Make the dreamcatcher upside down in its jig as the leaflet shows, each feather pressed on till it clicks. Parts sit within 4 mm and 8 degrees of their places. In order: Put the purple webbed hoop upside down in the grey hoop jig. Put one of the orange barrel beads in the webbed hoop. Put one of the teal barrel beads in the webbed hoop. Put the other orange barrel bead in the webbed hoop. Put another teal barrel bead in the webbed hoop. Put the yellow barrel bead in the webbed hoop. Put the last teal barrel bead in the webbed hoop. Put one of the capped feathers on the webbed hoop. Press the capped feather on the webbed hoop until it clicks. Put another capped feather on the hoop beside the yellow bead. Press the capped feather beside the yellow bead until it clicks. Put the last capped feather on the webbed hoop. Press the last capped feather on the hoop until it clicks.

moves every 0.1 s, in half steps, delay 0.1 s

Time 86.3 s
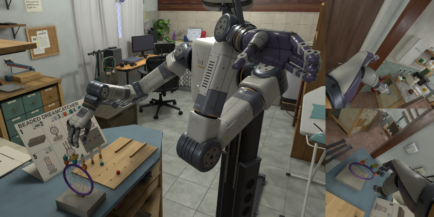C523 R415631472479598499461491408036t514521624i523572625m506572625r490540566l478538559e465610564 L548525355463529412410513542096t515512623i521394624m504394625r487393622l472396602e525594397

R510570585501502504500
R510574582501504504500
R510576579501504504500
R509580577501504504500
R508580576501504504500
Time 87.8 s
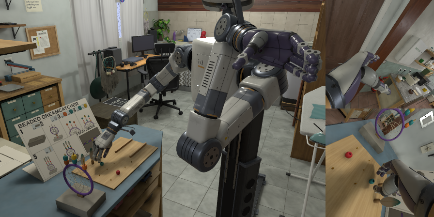C523 R420681518470595502456488411036t514521624i523572625m506572625r490540566l478538559e492608598 L548525355463530412410513542096t515512623i521394624m504394625r487393622l472396602e525594397

hold
hold
hold
R499516498t501506500i500495500m500496501
R499532498
R499536498i500495500m500495500
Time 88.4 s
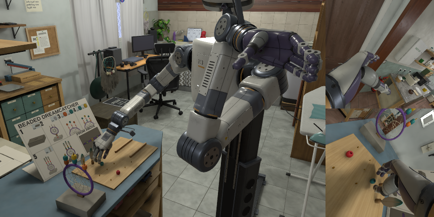C523 R420684517470595502456488411031t515524624i523570625m506571625r490540566l478538559e492609598 L548525355463530412410513542096t515512623i521394624m504394625r487393622l472396602e525594397

R499530498t500504500i500495500m500494500
R500518500t500504500i500495500m500494500
Rt500504500i500495500m500495500
Rt500504500i500495500m500494500
Rt501505500i500495500m500494500
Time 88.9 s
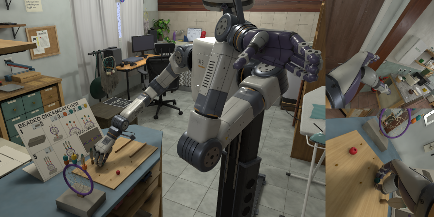C523 R420688517470595502456488411018t514529625i523562626m506562626r490540566l478538559e492611595 L549525355463529412410512542096t515512623i521394624m504394625r487393622l472396602e525594397

Rt501505500i500495500m500494500
Rt501501500m500494500
Rt501505499i500498499m500498499
Rt502510497i499497498m500497497r500500498l501501498
Rt502515496i499495498m499496497r500500497
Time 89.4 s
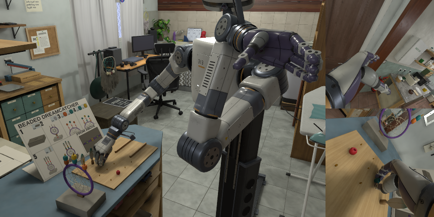C523 R420688517470595502456488411012t514530625i524558626m507557626r490540566l478538559e492612595 L549525355463530412410513542096t515512623i521394624m504394625r487393622l472396602e525594397

R498502501t502514496l501501497
R499486498i499494498m499495498r500500497
R499466496i499493498r500500497l501500498
R500444480t502511497l500500498
R503428463500498500500r500500497l500500498
